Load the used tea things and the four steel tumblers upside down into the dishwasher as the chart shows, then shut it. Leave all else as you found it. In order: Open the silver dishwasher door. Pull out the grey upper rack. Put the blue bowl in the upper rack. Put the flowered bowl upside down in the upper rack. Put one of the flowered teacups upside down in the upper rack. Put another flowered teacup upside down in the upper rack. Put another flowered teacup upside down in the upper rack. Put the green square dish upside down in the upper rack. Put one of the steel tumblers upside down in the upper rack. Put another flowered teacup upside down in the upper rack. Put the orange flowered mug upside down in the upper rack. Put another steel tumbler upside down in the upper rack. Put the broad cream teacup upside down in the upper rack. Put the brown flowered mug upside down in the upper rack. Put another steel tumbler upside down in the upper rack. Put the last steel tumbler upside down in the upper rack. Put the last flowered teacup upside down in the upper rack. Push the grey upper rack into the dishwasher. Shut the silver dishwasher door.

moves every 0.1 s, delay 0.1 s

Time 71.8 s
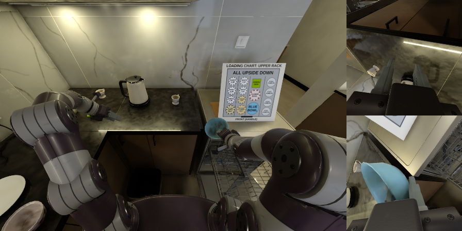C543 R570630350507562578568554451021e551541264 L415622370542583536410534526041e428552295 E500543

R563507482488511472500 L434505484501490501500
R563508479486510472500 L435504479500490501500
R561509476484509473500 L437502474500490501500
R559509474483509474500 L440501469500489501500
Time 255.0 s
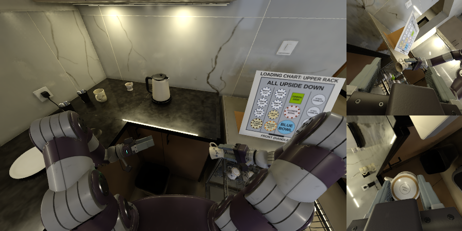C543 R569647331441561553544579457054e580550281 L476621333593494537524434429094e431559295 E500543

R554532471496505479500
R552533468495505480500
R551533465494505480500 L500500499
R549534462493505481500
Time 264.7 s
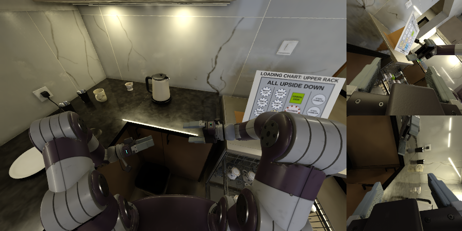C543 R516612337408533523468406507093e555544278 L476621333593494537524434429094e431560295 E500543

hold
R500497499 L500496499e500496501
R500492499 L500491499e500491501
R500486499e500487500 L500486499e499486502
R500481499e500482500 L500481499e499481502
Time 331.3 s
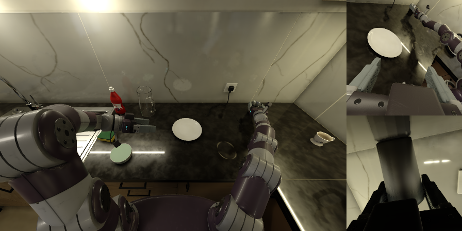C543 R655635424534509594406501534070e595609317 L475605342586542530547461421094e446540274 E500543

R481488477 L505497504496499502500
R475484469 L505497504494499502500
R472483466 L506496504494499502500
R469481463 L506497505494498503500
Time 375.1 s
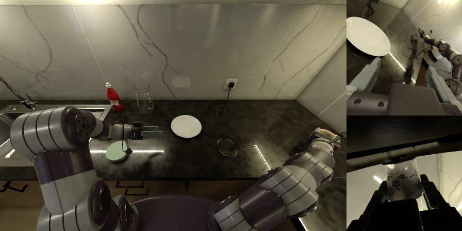C543 R714630350581512558442500581066e611601289 L486612339595524521532443424094e444546284 E500543

R449479482499498501500 L503498504493501505500
R445482498498494502500 L503498504493500505500
R442486517497490504500 L503498503493500505500
R442492534496487505500 L503498504494500505500
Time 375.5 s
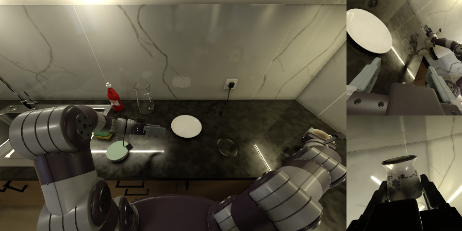C543 R692623346578515561438500578066e596582283 L488611341593533517535437430094e446545284 E500543

R443495543495484506500 L503498504494501505500
R442497546495482507500 L503498503493501505500
R440497543495482507500 L503498502493500505500
R437497539495482506500 L503497502494500505500
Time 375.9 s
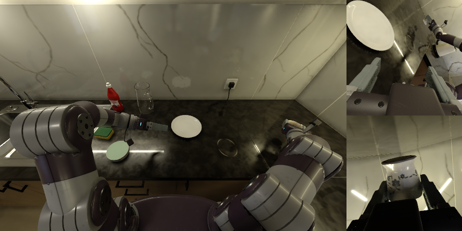C543 R668623363561526575422499563066e586573284 L489611343590542512539433437094e447544283 E500543

R435497535494482505500 L502497502494501505500
R434496531494482505500 L502498501494501505500
R432496528495482506500 L503498501494501505500
R430497524495481506500 L503498500494500505500
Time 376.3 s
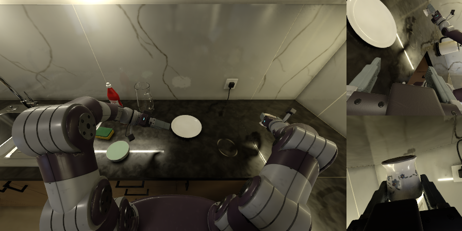C543 R642622377539537585410498543066e578566287 L491610344587549507544431443094e449543283 E500543

R429497520494481505500 L503497500494500506500
R427497516494481505500 L502497500494501506500
R426497512494481505500 L502497500494501506500
R426497507494480505500 L502498500494500506500
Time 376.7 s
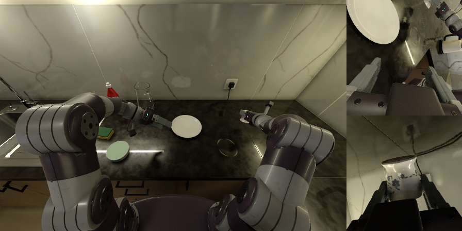C543 R616622385517545588403494522066e571558288 L492609344583556502549430448094e450543284 E500543

R426496503494480505500 L503498500494500506500
R425496498494480505500 L503497500494501506500
R425497494494480505500 L502497499495501506500
R427497489493480505500 L502498498495501506500
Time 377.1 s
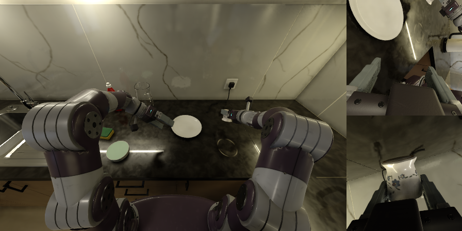C543 R586621386491553585401488496066e564553287 L494609345577563497555430454094e452543285 E500543

R428497485493480505500 L502497499495501506500
R429496480493479505500 L502498499494501506500
R430496475493479505500 L502498499494500506500
R432496471493479504500 L502497498495500506500
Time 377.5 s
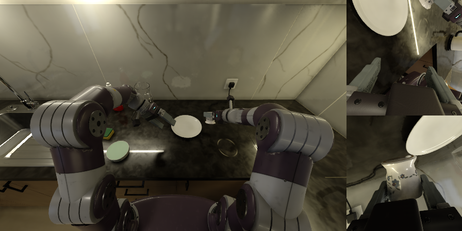C543 R553621379462560571408480467066e558548284 L495608345570570489562432460094e453543287 E500543

R433495466492479504500 L502497497495501507500
R436495461492479505500 L501497497495501507500
R440496458492479505500 L501497498495501507500
R443496453491479504500 L502497498495501506500
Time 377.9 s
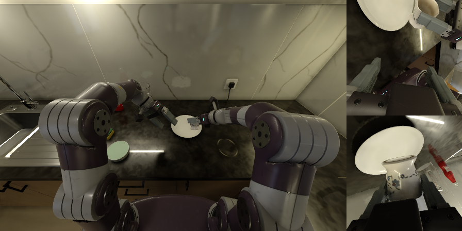C543 R526620365441564550422470446066e552545280 L496607344563576483568436464094e455544288 E500543

R447495451491479504500 L502498497496500506500
R454495452491481504500 L501497497496500506500
R463495456492483504500 L501497498497501505500
R479497472495489502500 L501499499498501503500
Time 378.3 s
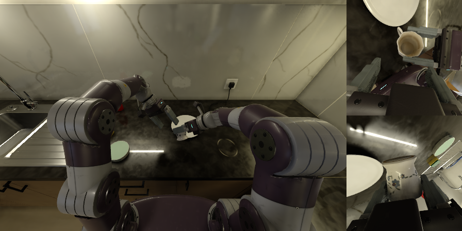C543 R505619346428565524440459431066e548543275 L496606344556580478573440468094e457544290 E500543

R493498489
hold
R500498499
hold
hold
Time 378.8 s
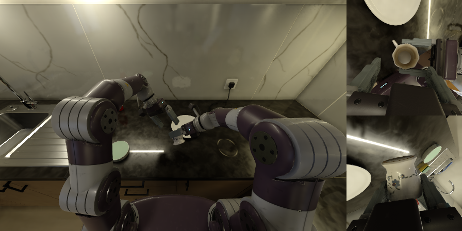C543 R502618341426565517445456429066e547543274 L496606344554581476574441468094e457545291 E500543

L501498498
R500499498 L501498497
hold
hold
hold
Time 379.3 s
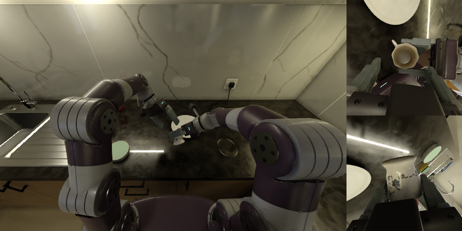C543 R502618341426565517445456428066e547543274 L497606343554581477574441468094e457544290 E500543

hold
L510510499
L520520498
L522525496
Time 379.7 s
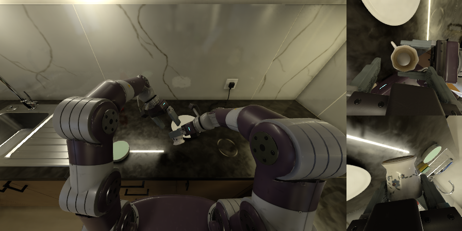C543 R502618341426565517445456429066e548543274 L500609343554581476574441468094e458545291 E500543

L518523494
R500499499 L513519493
L510514494
L505507496
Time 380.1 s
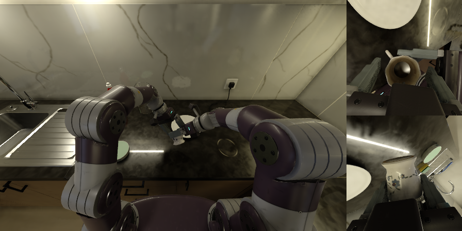C543 R502618341426565517445456428066e547543274 L507618341554581476574441468094e461546293 E500543

L501503498
hold
L500499499500500499460
L500499499500500499460
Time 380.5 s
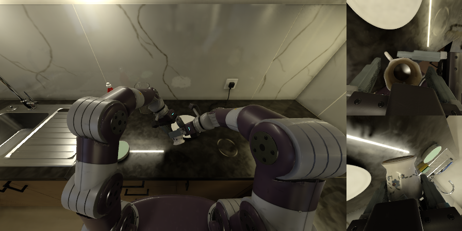C543 R502619341426565517445456429066e547543274 L508619341554581476574441468094e462546293 E500543

L500499499500500500460
R500498499500500501500 L500499499500500500490
R500499499 L500499498501500500490
L500499498501500500490
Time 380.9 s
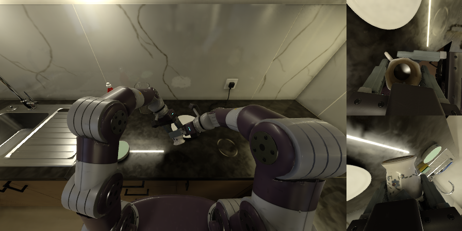C543 R502619341426565517446456428065e547543274 L508619341554580476574441468066e461546293 E500543

hold
L500499499
hold
hold
hold
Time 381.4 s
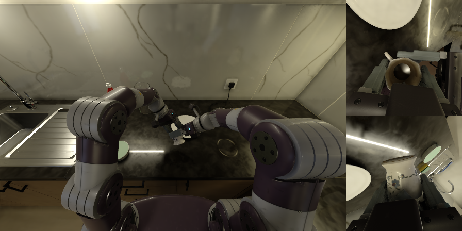C543 R502619341426564517446456428065e548543274 L507619341554581477574441468066e462546293 E500543

R499499499500500500529
hold
hold
hold
R510491496 L498495500499499499500
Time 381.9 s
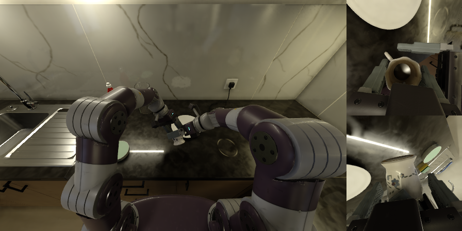C543 R501619341426565517446456428094e547543274 L508619341554581477574441468066e461546293 E500543

R526476492e505491486 L494487500498498498500e498501500
R537470488495503501500 L494486498496496496500e494500498
R536475485486506503500e503496492 L500492494493493493500e495499500
R528486484478509504500e505498498 L505498493491491491500
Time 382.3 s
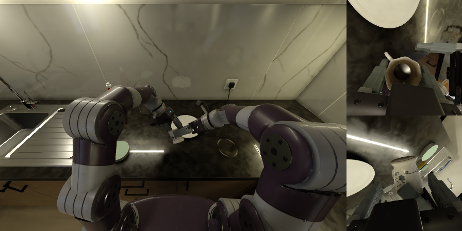C543 R511611338425564517445454430094e549540269 L506616341558578476573438472066e460546292 E500543

R519496485474511505500 L507500494491491490500
R512501486473512506496 L506500494491491490500
R508503486472513507500 L505500494491491490500
R507503487472513508500 L505499496491491490500
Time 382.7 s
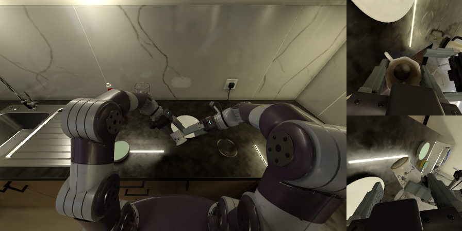C543 R520609332422562507441431459090e551540269 L508616338571566475566426490066e458547293 E500543

R507503488473513508500 L505499497492491490500
R506502490473512509495 L504499499492490490500
R505501492473512510500 L503499500492490489500
R506501495474512510500 L502499501492491489500
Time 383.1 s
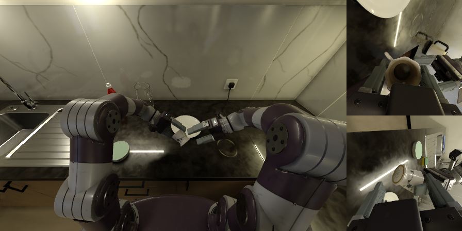C543 R523610328416554499446416502085e554541274 L510617338583552478555417508066e457548294 E500543

R506501497475513510500 L501500501492491489500
R506501499475513511500 L501500503492491489500
R507501501474512512500 L500499503492491489500
R508501504475512513500 L498499505492491489500
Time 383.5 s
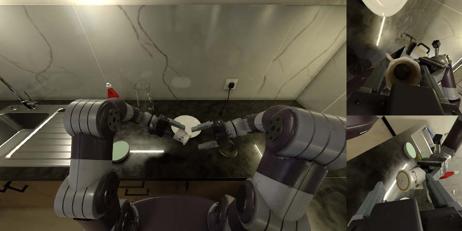C543 R526611327408539498464417543085e558544280 L511617339592536485538411525066e455550297 E500543

R509501506475513513500 L497499505492491489500
R510501508476513513500 L496499506493491489500
R512500510477513514500 L495499507493491489500
R515501513477513515500 L494499508493490489500
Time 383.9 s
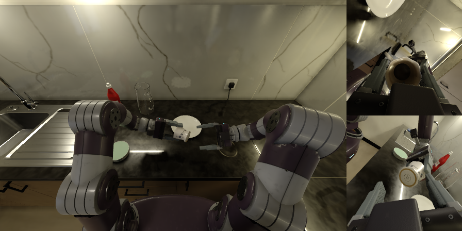C543 R530611329402521505489435575085e565548287 L510617341598519494520410539066e453553301 E500543

R516501515477513515500 L493499509493490489500
R504501515481511513500 L492500508493491489500
R482501515487507509500 L491499508494492490500
R474500511494504505500 L492499506496494493500
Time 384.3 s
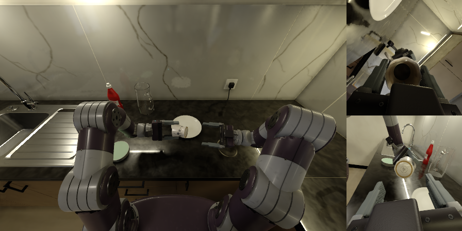C543 R535612335402506517513460591085e571553293 L508617345600505506502413548066e451557305 E500543

R483499504498502501500
hold
R500499498 L501499498500500499500
hold
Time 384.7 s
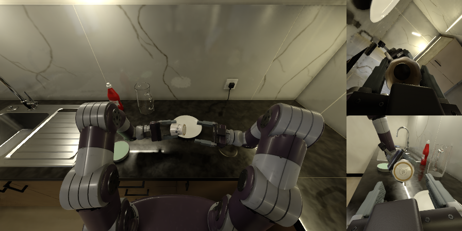C543 R528612339402501522520470593085e569553295 L506617347599497512491415552066e450559306 E500543

hold
hold
R484498501
R470497503499500499500
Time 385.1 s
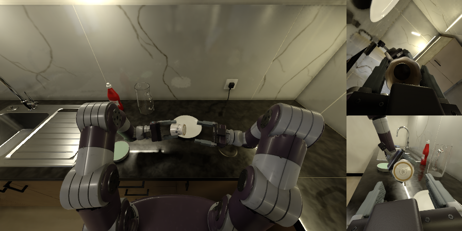C543 R528612339402502522520469593085e569553295 L506617347599497512491415553066e450559307 E500543

R465498504498500499500
R468499504
R475500504
R481500503500500499500
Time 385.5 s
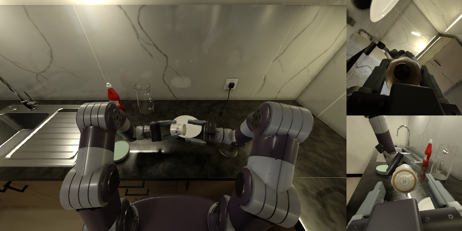C543 R515612341402503521520471594085e562552295 L506617347599497512491415553066e450559307 E500543

R490500501
R496499500
hold
R500499499500500500460
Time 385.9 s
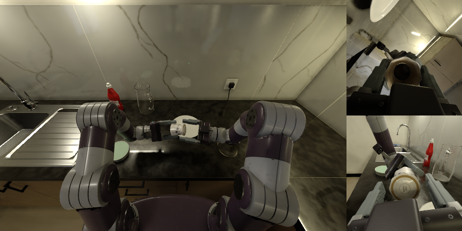C543 R510612342402503521519471594085e559551296 L506617347599497512491415553066e450559307 E500543

R500499499500500500460
R500499499500500500460
R500499499500500500490
R500499499500500500490
R500499499500500500490
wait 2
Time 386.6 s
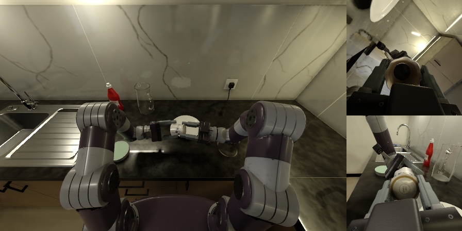C543 R510612342402503521519471594053e559551296 L506617347599497512491416553066e450559307 E500543

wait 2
B498502496
B491509484
B482519468
L497497496501500500500 B474529453
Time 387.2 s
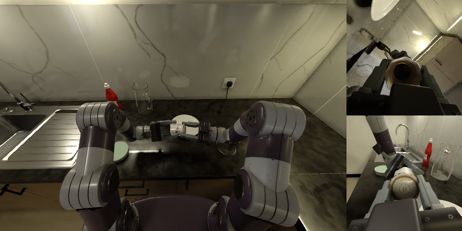C543 R510612342402503521519471594053e558551294 L506617347599497512491416553066e449559305 E500543

B468537441
B464542433
B463543430
B465541433
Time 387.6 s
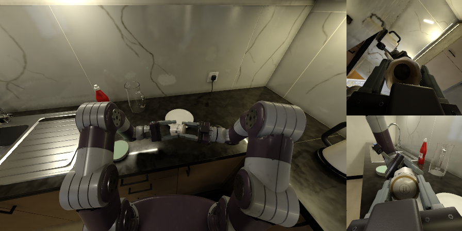C543 R510612342402503521519471594053e559551299 L506617347599497512491415552066e450559307 E500543

B469536440
B474530451
B481520466
L501500501 B490510483
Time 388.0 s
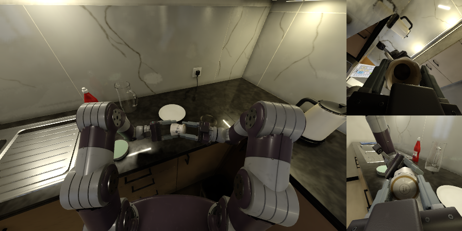C543 R510612342402503521519471594053e559551297 L506616347599497512491415552066e450559307 E500543

B498502493
R503501502 B501498492
B501497485
B500496477
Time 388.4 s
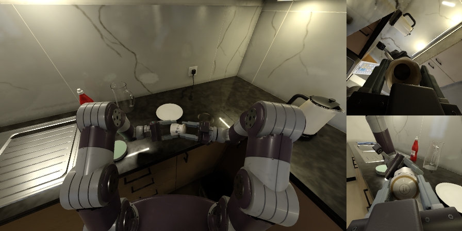C543 R510612342402503521519471594053e559551296 L506617347599497512491415553066e450559306 E500543

B500496470
B500495463
B500494456
B500493450
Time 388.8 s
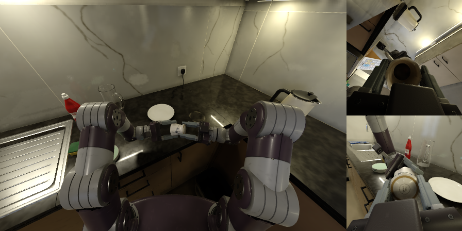C543 R510612342402503521519471594053e559551296 L506617347599497512491415552066e450559307 E500543

B500492444
B500491438
B500490433
B500490429
